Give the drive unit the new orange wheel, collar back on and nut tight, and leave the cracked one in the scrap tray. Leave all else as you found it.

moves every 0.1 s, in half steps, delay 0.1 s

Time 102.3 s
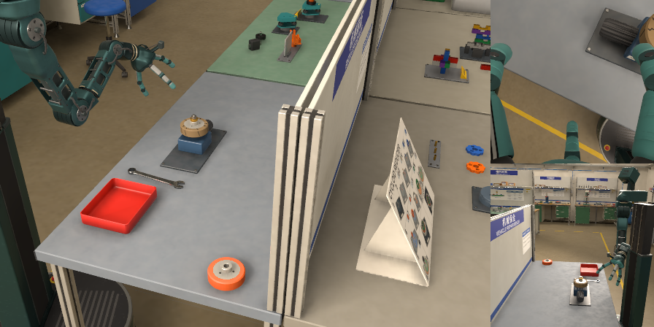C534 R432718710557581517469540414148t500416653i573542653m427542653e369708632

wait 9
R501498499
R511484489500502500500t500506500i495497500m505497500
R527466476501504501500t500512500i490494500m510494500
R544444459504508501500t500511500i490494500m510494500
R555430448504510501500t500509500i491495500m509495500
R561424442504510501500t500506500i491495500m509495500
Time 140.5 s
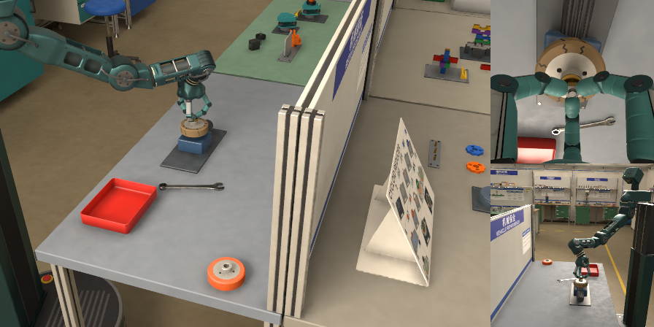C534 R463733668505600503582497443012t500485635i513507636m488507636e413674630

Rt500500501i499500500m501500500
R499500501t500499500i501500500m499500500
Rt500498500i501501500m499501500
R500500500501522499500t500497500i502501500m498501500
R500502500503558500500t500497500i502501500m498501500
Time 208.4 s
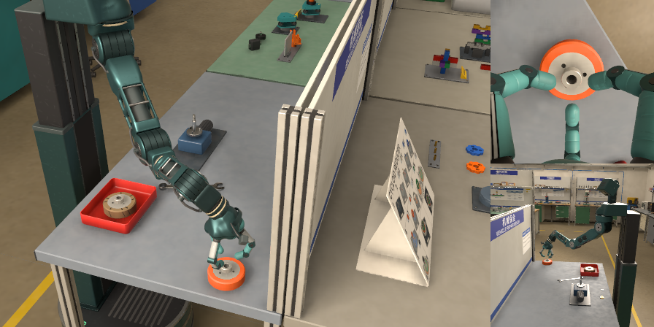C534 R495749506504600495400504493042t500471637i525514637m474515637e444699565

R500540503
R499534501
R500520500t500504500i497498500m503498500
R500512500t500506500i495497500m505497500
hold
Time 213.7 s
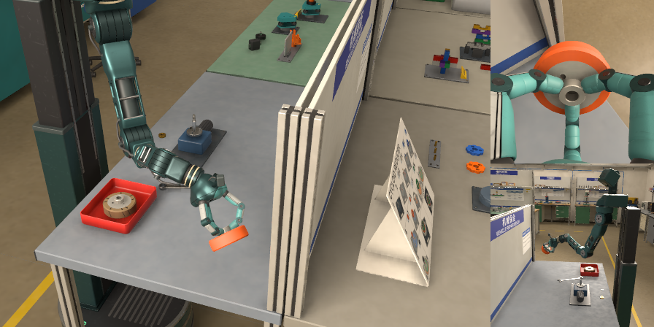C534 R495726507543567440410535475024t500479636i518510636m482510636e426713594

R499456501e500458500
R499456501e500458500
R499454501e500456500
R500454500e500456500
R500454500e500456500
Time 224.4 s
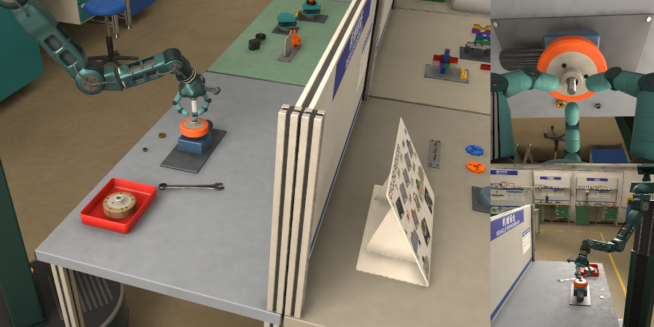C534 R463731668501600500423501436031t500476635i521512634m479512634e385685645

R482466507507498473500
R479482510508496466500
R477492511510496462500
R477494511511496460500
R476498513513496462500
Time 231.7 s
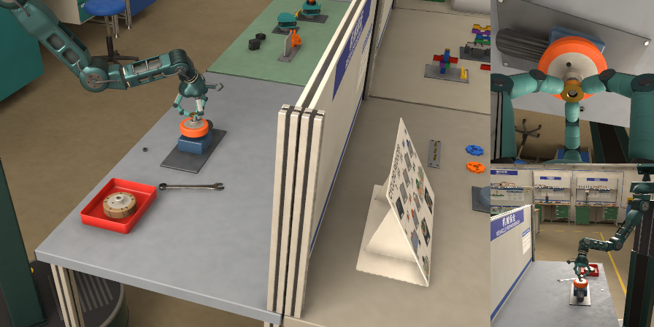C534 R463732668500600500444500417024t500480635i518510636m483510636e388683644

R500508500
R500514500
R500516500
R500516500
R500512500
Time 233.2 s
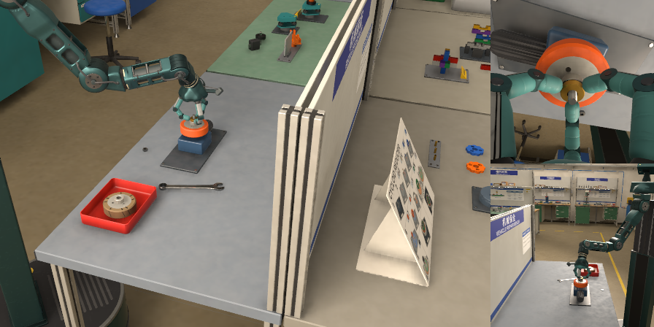C534 R463736668500600500444500417028t500478636i520511636m481511636e388683644

Rt500498500i502501500m498501500
hold
Rt500499500
R500498500
R500486500
R500470500t500499501
R500450500500498497500
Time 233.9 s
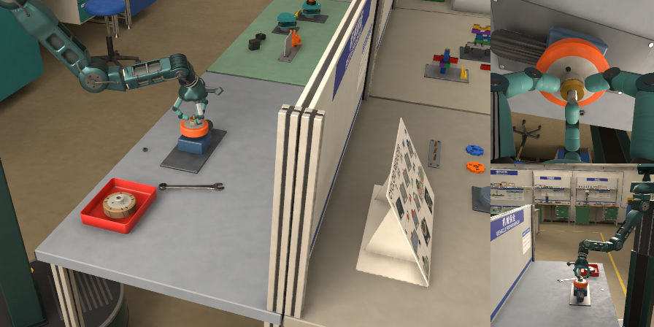C534 R463735668500600500444500417033t500475636i522513636m479512636e388683644

R497440500503498494500t500503500i498499500m502499500
R486458497506496483500t500503499i498499499m502499499
R476482496507494470500t500502500i498499500m502499500
R469498497507494465500t500501499i498499499m502499499
R469502497508492463500t500502499i496498498m504498498
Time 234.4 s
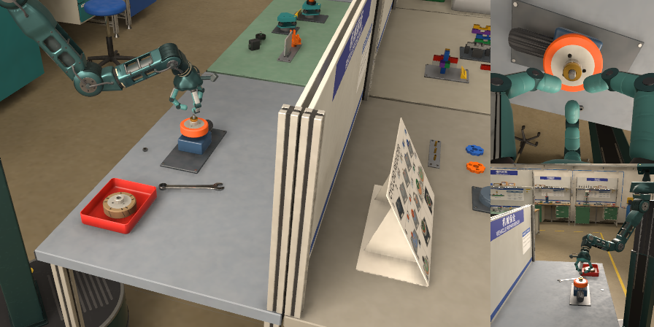C534 R461725668512599503447509415029t500477636i520512636m480511636e381687642

R467506496507492462500t500500499i499500500m501500500
R467508496507492462500t500502500i497498499m503498499
R465510496507494462500t500499501i501501501m498501501
R463512494508494460500i501501501m498501501
R458518494508494460500t500499501
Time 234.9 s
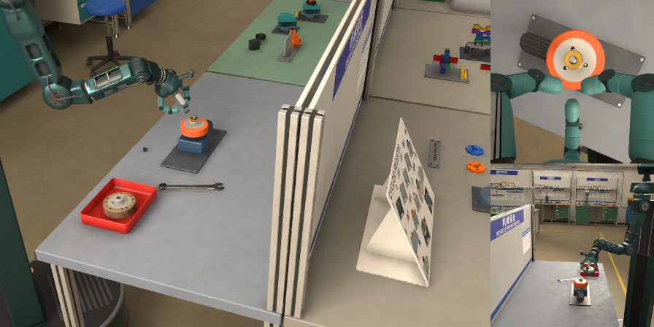C534 R453726667544589512460531414024t500479636i517510635m483510635e357696639

R449524494508494463500
R434538493508498475500
R422550490506502489500
R426552492503504508500
R441546494501508527500
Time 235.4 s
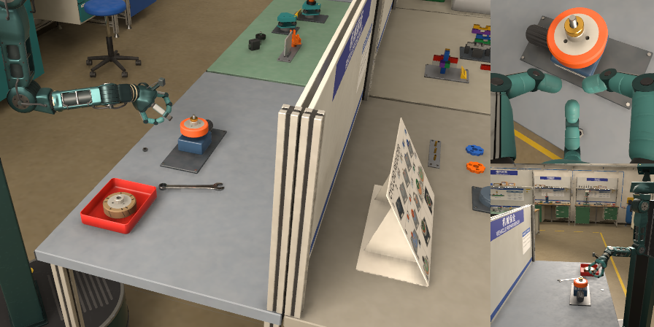C534 R438733666565573519472546416027t500478636i519511636m481511636e330697636

R455540497499510538500
R463538497497510540500
R469534497494510540500
R472532497493510538500
R473532499492510537500
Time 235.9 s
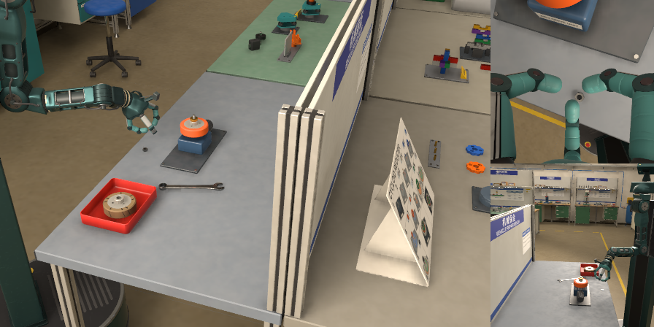C534 R425745664542590514453534418027t500478636i519511636m481511636e327697635

R476534499492510537500
R482528499494508531500
R486522500494506523500
R492512500496504513500
hold
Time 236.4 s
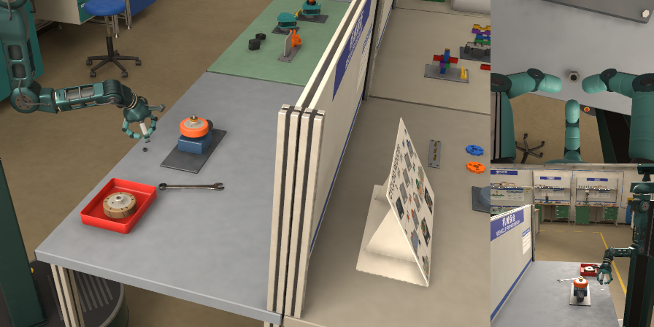C534 R419753664515599505440513421027t500478636i519511636m481511636e334698636

hold
R499512501500498506500
R500528503496498513500
R503544503494498517500
R503552503493498518500
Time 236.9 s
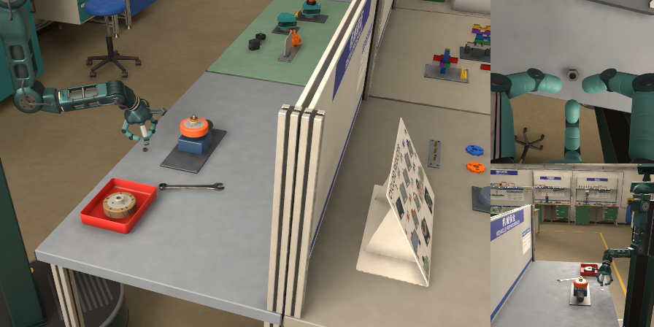C534 R418756664509600503439508421027t500478636i519511636m481511636e337698636

R500548503496498513500
R499532501t500503500i498499500m502499500
R499516499t500506500i496498500m504498500
R499506499
R500502500t500504500i496498500m504498500
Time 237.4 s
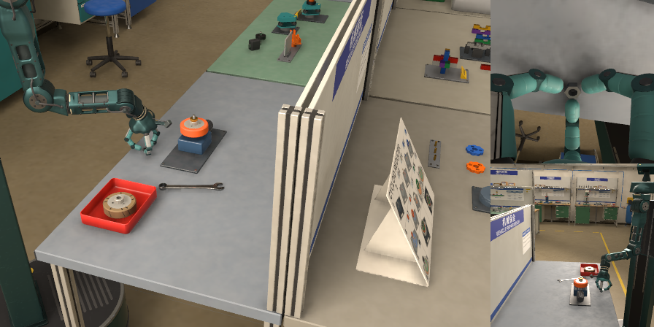C534 R418766664500600500440500420023t500480636i517510636m482510636e344698637

Rt500503500i496498500m504498500
Rt500503500i496498500m504498500
Rt500504500i496498500m504498500
Rt500500499i499499499m501499499
Rt500501498i496498497m504498497
hold
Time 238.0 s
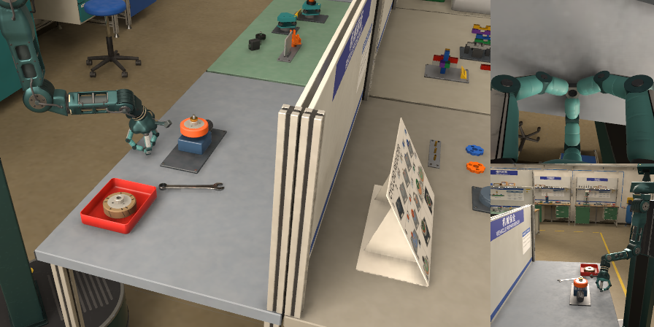C534 R418766664500600500440500420014t500485637i513508637m486508637e344698637

hold
Ri497498498m503498498
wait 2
R500494500
R500488500
R500476500
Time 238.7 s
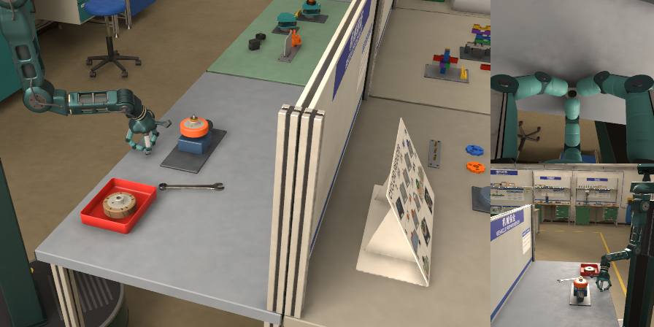C534 R418765664500600500440500420013t500485636i513507636m487508636e343698637

R500468500
R500466500
R500474500
R500486500
Ri497498498
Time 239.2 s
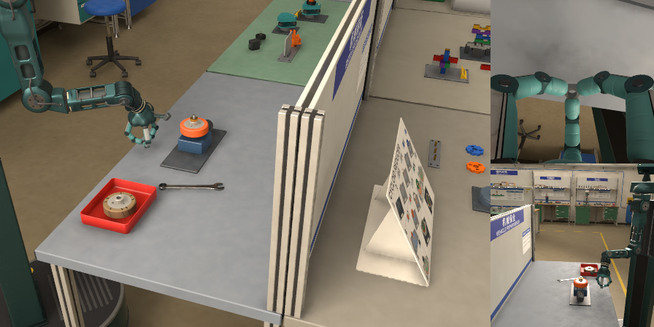C534 R418758664500600500440500420013t500485636i513507636m487508636e343698637

Ri497498498
Ri497498498
R503496500i497498498
R513476501500496500500i497498498
R525452503500490500500i497498498
R542430503501484499500i497498498
R557414506501478499500i497498498
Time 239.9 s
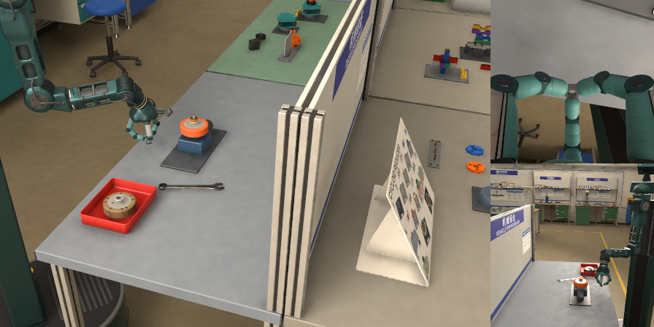C534 R420753664500600500443500418013t500485636i513507636m487508636e345698638

R565414506499470499500i497497498
R566422507499464499500i497497498
R562436506500462500500i497497498
R555446504500462500500i497497498
R550460504500462500500i497497498m503498498
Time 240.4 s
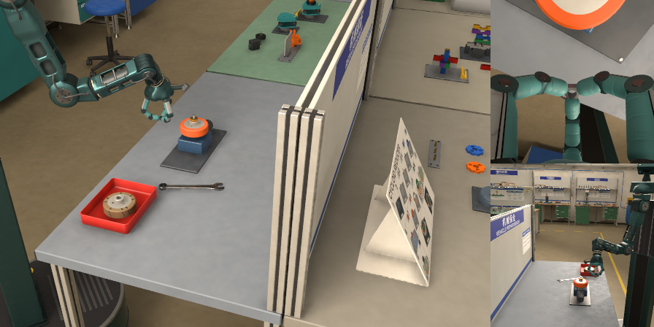C534 R436733666502600501467501406013t500485636i513507636m487508636e367694640

R544468504500462497500i497497498m503498498
R541476504500462497500i497497498m503497498
R540480503499462499500
R537484503500462500500
R535488504500462500500
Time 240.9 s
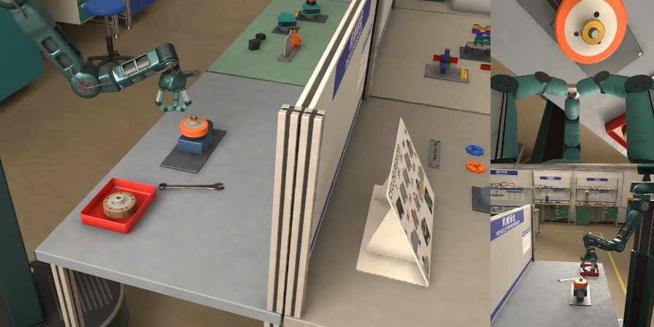C534 R448725667503600501502501400013t500485636i513507636m487508636e384686642

R534492503499462499500i497497498m502497498
R534494503499462499500i498497498m502497498
R531500503499462499500i498497498m502497498
R531504503499462499500i498497498m502497498
R528508503499460499500i498497498m502497498
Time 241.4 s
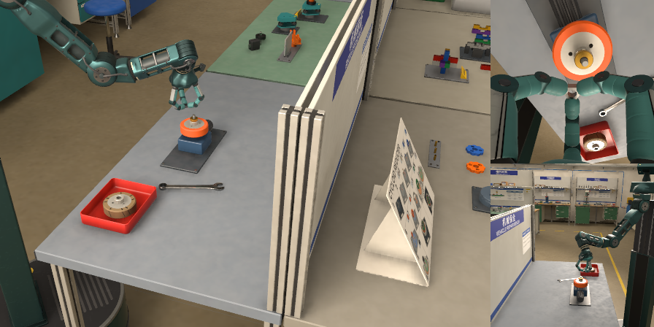C534 R457723668503600501536500407013t500485636i513507636m487508636e397676643

R525512503500460497500i498497498m502497498
R518516501499462499500i498497498m502497498
R510518501499462499500i498497498m502497498
R504518501499462499500i498497498m502497498
R501520501499462499500i498497498m502497498
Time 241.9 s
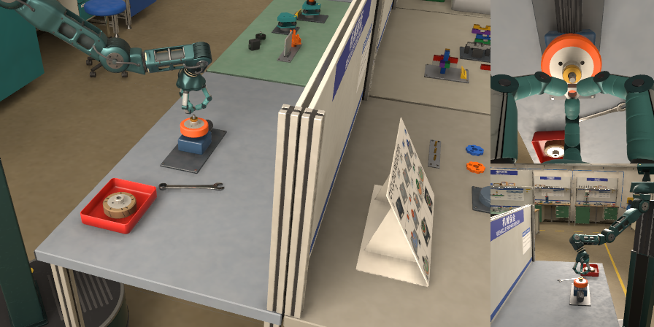C534 R463727668504600501566498425013t500485636i513507636m487508636e407665646

R500520500499470499500i498497498m502497498
R500520500500482500500i498497498m502497498
R500518500500492500500i498497498m502497498
R500514500i498497498m502497498
Ri498497498m502497498
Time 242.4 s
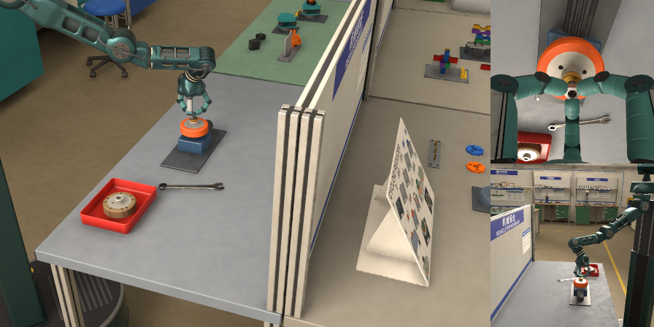C534 R463732668504600502581498442013t500485636i513507636m487508635e411659647

Ri497497498m502497499
Ri497497498m502497499
Ri497497498m502497499
Rt500502499i496496497m503497498
R500502500499508501500t500504498i493494495m506495496
R500502500500524503500i493494495m506495496
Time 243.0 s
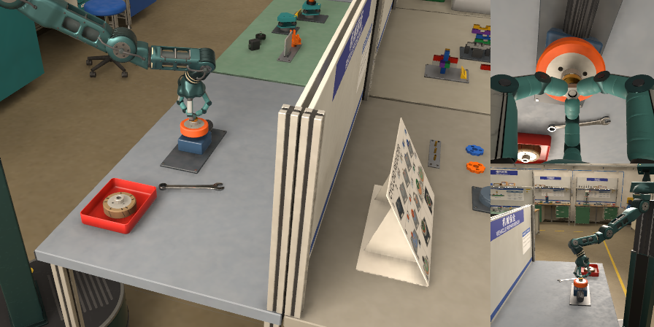C534 R463733668504600501581497441013t500485635i513508636m487507635e411659648

R500500500501558501500t500504498i493494495m506495496
R500500500503588500500i494494495m506495496
R499500499503606500500i494494495m506495495
R499500499504610501500i494494495m506495495
R499502499506612500500i494494495m506495495
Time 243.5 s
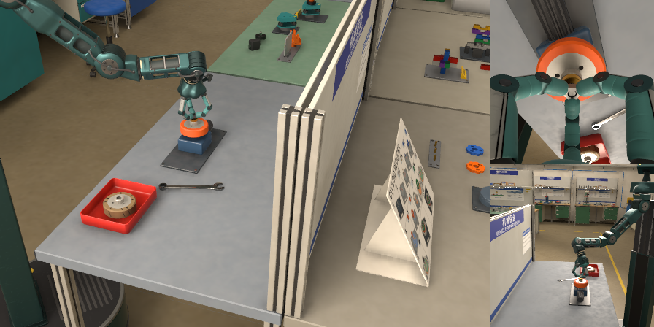C534 R463733668503600500527499404012t500485635i512507635m487507635e402671644

R499502499506612500500i494494495m506495495
R499500499504612499500i494494495m506495496
R499500499503614500500i494494495m505495496
R499500499503614500500i494494495m505495496
R500500500503608500500i495495496m504496497
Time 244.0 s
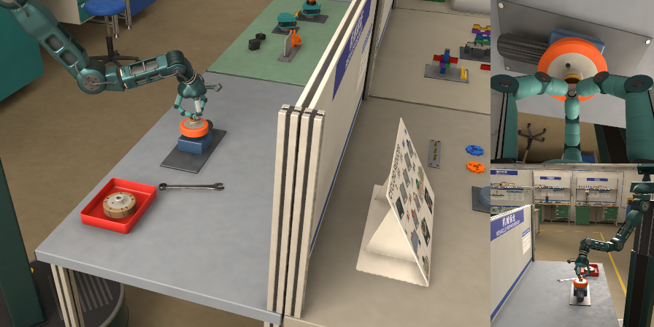C534 R463733668502600501433502426012t500485636i512507635m487507635e386684644

R500498500501570499500t500501499i498498499m502498499
Rt500499500i501500500m499500500
Rt500499500
R500498500499494499500t500498500i502501500m498501500
R499500499499458499500t500498500i502501500
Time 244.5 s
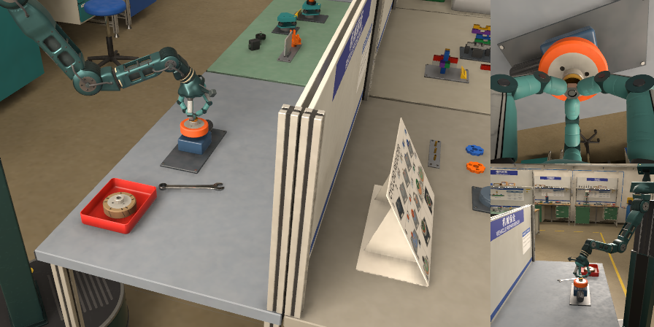C534 R463733668503600501409503459015t500484636i514508636m486508636e382687646

R499500499497414500500t500496500i503502500m497502500
R501500499496390499500
R503500500496386499500t500498499
R503500500499386499500t500499500
R503498500499386499500
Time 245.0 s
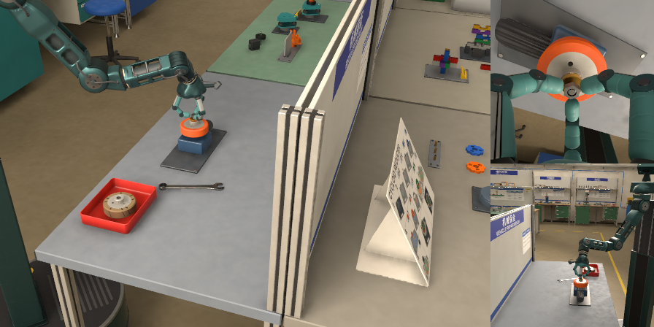C534 R463733668503600500467501406023t500480636i517510636m483510636e388683643

R503498500496384499500i501501501
R500498500496386499500t500503501i499499501m501499501
R500498500497388500500t500505501i496498501m504498501
R501500501497394500500t500505500
R500498503497426500500t500505500i495497500m504497500
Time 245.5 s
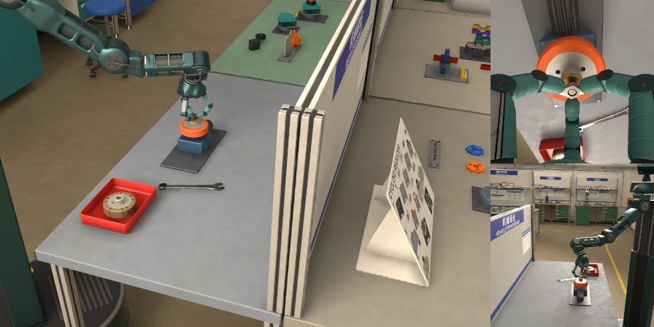C534 R463733668504600501564498423018t500482637i515509637m485509637e406667645

R499500501499466501500t500500499i495497499m505497499
R499500499i497499499m501500499
R499500499500502500500t500502498i497498497m504498497
R499500499500532500500t500505497i494496495m506496495
R500502500503572500500
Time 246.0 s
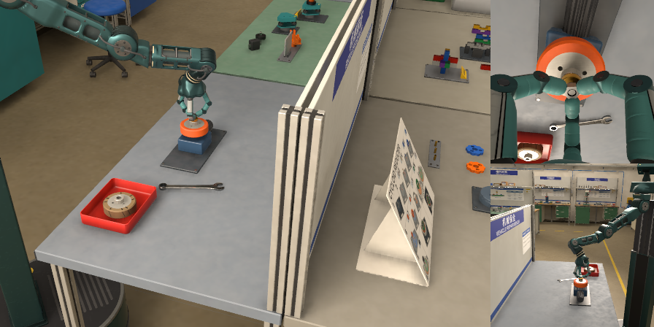C534 R463732668503600501579498439014t500484636i513507637m487508637e412657648

R499500499503600500500
R499498499504612501500t500504498i493496496m507496496
R499500499504614501500t500505497i492496495m508496495
R500500500506616500500t500506497i491495494m508495494
R499500501504616499500
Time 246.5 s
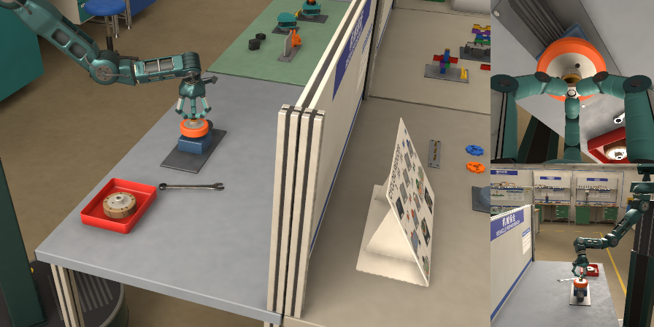C534 R463733668503600501499501400012t500485636i512507636m488507636e397676643

R499500501503616500500
R500500500503616500500
R500500500504616501500
R500498500504590499500t500503498i496498497m505497497
Rt500499500i500500501m501500500
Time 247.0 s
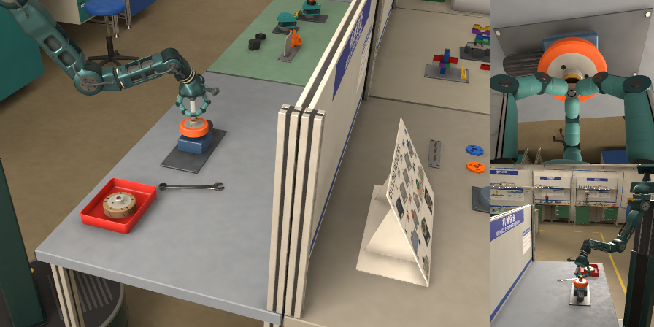C534 R463733668503600501413503450012t500485636i512507636m487507636e383686645

R500500500i501500500m499500500
Rt500498500i501501500m499501500
R500502500499474501500t500498500i502501499m498501499
R499502501496430501500t500497499i502501499m498501499
R500500500497398500500t500496500i505503500m496502500
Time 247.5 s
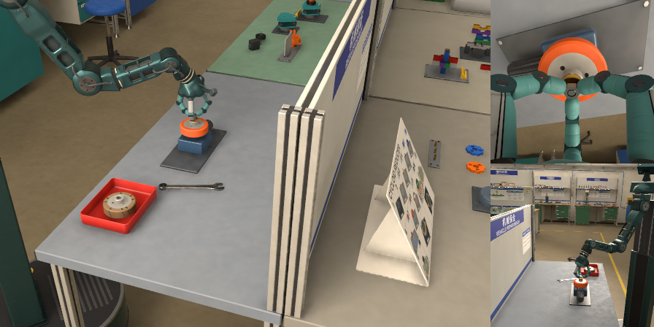C534 R463733668503600501415503447017t500482636i514508637m485508636e382687646

R501500499499386499500i504502500m497502500
R501500499499386499500t500499501
R501500499496386499500
R501498501496384499500
R501498501497384500500
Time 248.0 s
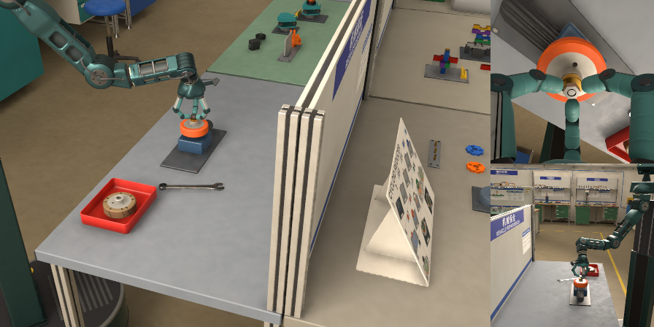C534 R463733668504600500500500400025t500479637i518510637m482510636e393679643

R501498501497388500500t500506500i496497500m504498500
R500500500497394500500
R500500500497410500500t500505500i496497500m504498500
R499498501499448499500t500499500i495497500m504497500
Rt500498499m504498500
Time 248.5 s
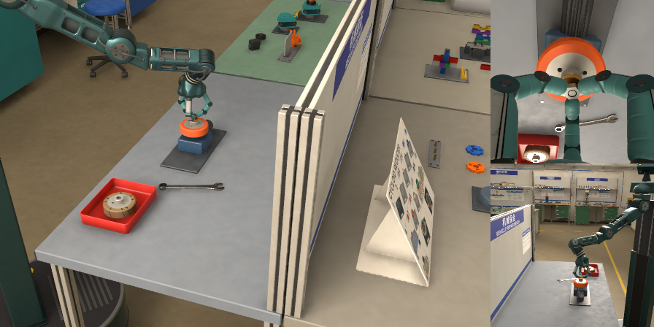C534 R463733668503600501579498439016t500484637i514508637m486508636e411660647

Rt500500499i499500500m501500500
R499500499500518503500t500504498i497498497m503498497
R500502500501556501500t500506497i493496494m506496495
R500502500503590500500t500507496i491495493m509495493
R499500499503608500500
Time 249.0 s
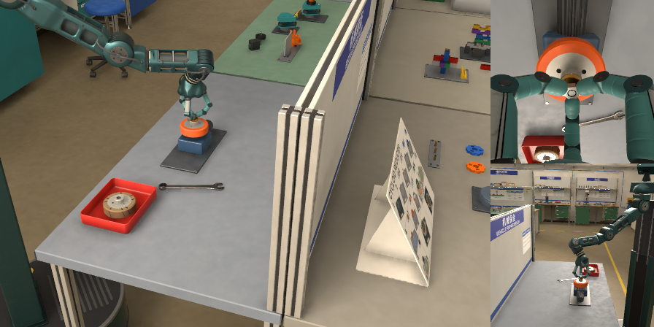C534 R463733668503600501563498422013t500485636i512507636m487507636e409662646

R499500499504614501500
R499500499506616500500
R499500499506616500500m508496495
R499500499504616499500
R499500499503618500500
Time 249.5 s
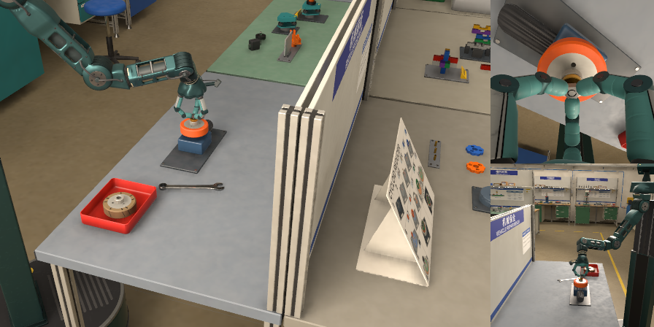C534 R463733668503600501466502406012t500485636i512507636m487507636e392680643

R499500499503618500500
R500500500504604499500t500504497i494497496m505497496
R500500500503562497500t500501499i498499499m502499499
Rt500499500i501500500m499500500
Rt500498500i501501500m499501500
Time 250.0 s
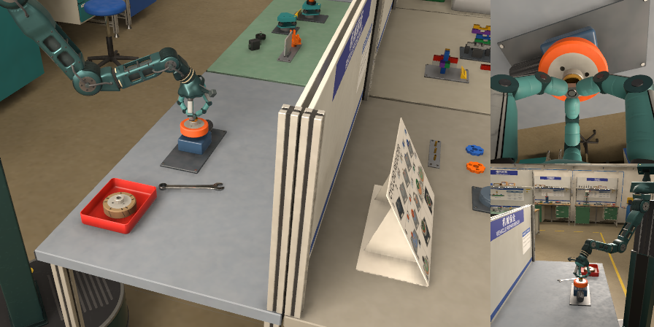C534 R463733668503600502409504459013t500485636i513507636m487507636e382687646

Rt500498500i502501500m498501500
Rt500498500i502501500m498501500
Rt500497500i503502500m497502500
Ri503502500
R500500500499482501500t500498500
R500500500497440500500m499501500
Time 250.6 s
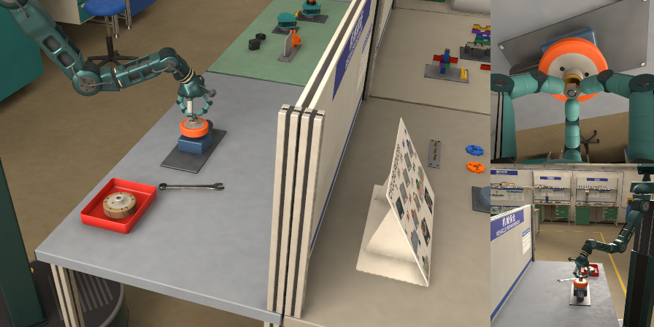C534 R463733668504600501409504458022t500480636i517510636m483510636e381687646

R501500499496404499500
R501500499496388499500
R501500499497386500500
R503498500499386499500
R503498500499386499500
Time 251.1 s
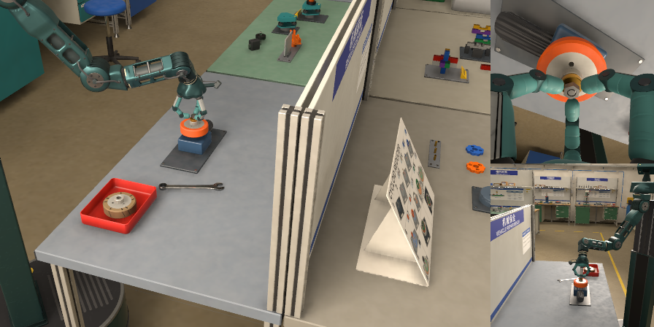C534 R463733668503600500475501403024t500480636i518510636m482510637e390682643

R501498501497384500500
R500498500496386499500t500504501i496498500m504498500
R500500500496394499500t500505501
R500500500497404500500i496498500m504497500
R500498503499440501500t500499500i499500500m504497500
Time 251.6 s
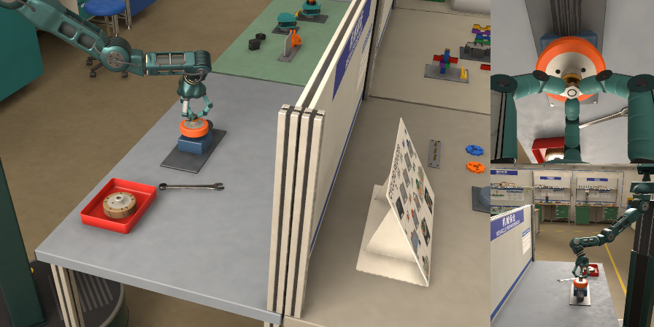C534 R463733668504600501568498427017t500483637i515509637m485509637e407666645

R499500501500478500500m504497500
Rt500501499i498499499m502499499
R499500499500506500500t500504498i496497498m504498497
R500500500501540501500t500506497i493496496m506497495
R500502500501578501500
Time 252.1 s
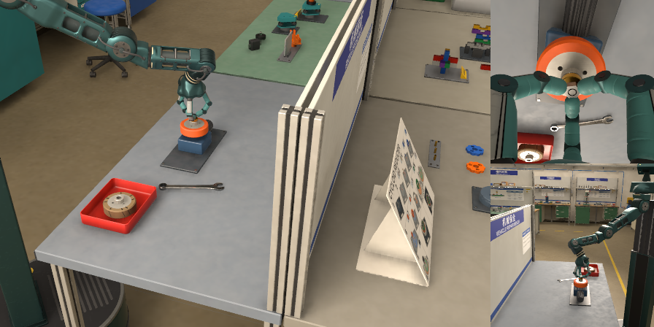C534 R463733668504600501578498437014t500484636i514508636m488507637e412658647

R500500500503602500500
R500500500503612500500i494497496
R500500500506616500500t500505497i493496495m507496495
R500500500506616500500t500506496m508496494
R500500500504616501500
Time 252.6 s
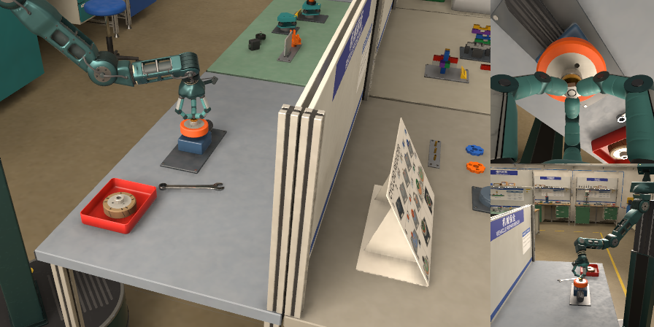C534 R463733668503600501494501400013t500485636i513507636m488507636e396677643

R500500500504614501500
R500500500503614500500
R500500500503614500500t500505497m507496495
R500498500504582499500t500502499i497498498m503498498
Rt500499500i500500501m499500500
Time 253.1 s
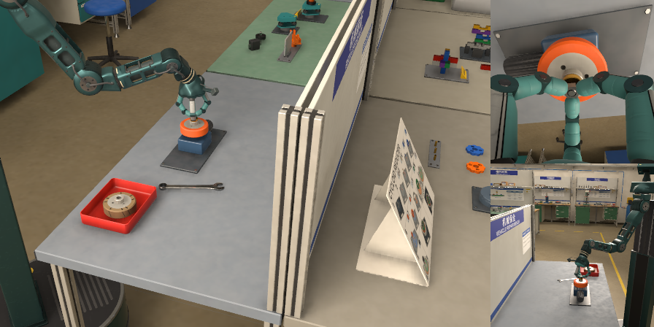C534 R463733668503600501412503453012t500485636i513507636m488507636e383686645

R500500500i501500500
R500502500499498501500t500498500i502501500m499501500
R500502500499466501500t500498499i502501499m498501499
R499502499497422500500t500496500i503502500m497502500
R500500500496394499500m497502500
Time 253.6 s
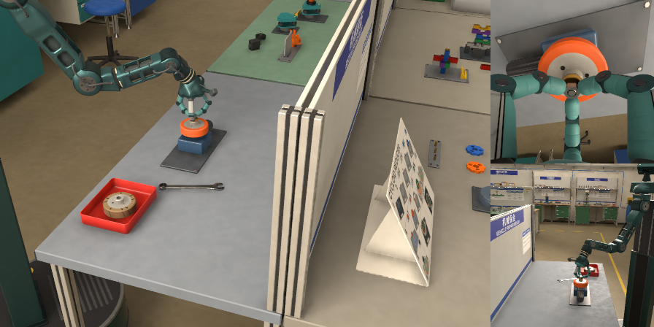C534 R463733668503600501417503445018t500482636i515509636m485508636e382686646

R501498499496386499500i502501500m497502500
R503498500497384500500i502501500
R503500500497384500500
R501500501499384499500
R500500500497386500500t500501500i499500500m501500500
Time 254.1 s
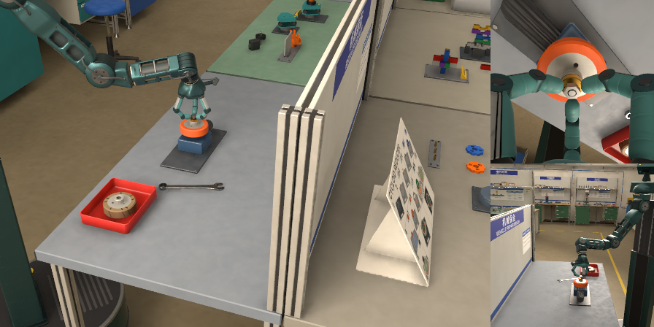C534 R463733668503600500504500400024t500479636i518510636m482510636e394678643

R500498500497390500500t500505500i496498500m504498500
R501498501496396499500
R500500500497416500500t500504500i496498500m504498500
R499500501499456501500t500499500i496498500m504498500
R499498499500486500500i496498500m504498500
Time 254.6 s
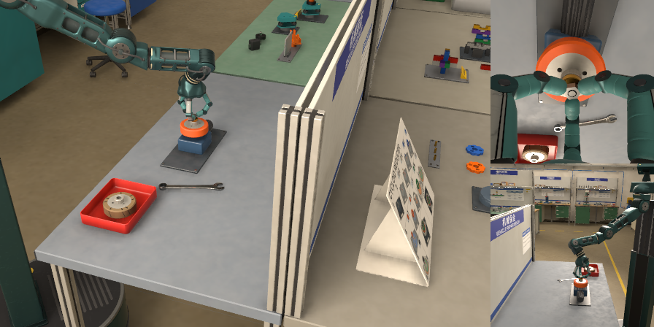C534 R463733668503600501579498439016t500484636i514508636m486508636e411659647

R499500499t500500499i499500500m501500500
R500502500500520500500t500503499i496498497m504498497
R499502501501558501500t500506497i493496494m506496494
R499502499503588500500t500504498i494497495m505497495
R499500499504606501500m505497496
